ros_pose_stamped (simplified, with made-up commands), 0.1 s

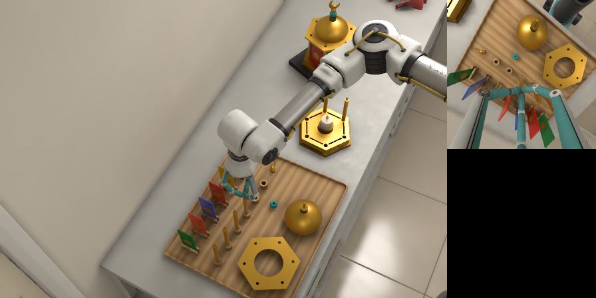R 595 -92 992, 0 1 -100, 0 100 1, 1, tips 0 -7 199, 6 3 200, -6 4 199. Base. Camera 268 535 2274, 28 -48 -83, -91 -40 -8
pose: {position: {x: 0.5955, y: -0.0918, z: 0.9924}, orientation: {x: -0.001, y: -1.000, z: -0.003, w: 0.001}}
gripper: {position: 0.0010}
thumb: {thumb_x: 0.0000, thumb_y: -0.0068, thumb_z: 0.1988}
index: {index_x: 0.0056, index_y: 0.0034, index_z: 0.1996}
middle: {middle_x: -0.0064, middle_y: 0.0036, middle_z: 0.1994}
base: {forward: 0.0000, left: 0.0000, turn_left: 0.000}

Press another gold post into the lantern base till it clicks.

pose: {position: {x: 0.5947, y: -0.0938, z: 1.0184}, orientation: {x: -0.001, y: -1.000, z: -0.003, w: 0.001}}
gripper: {position: 0.0025}
thumb: {thumb_x: 0.0000, thumb_y: 0.0031, thumb_z: 0.1949}
index: {index_x: -0.0081, index_y: -0.0048, index_z: 0.1934}
middle: {middle_x: 0.0080, middle_y: -0.0044, middle_z: 0.1931}
base: {forward: 0.0001, left: -0.0001, turn_left: 0.000}
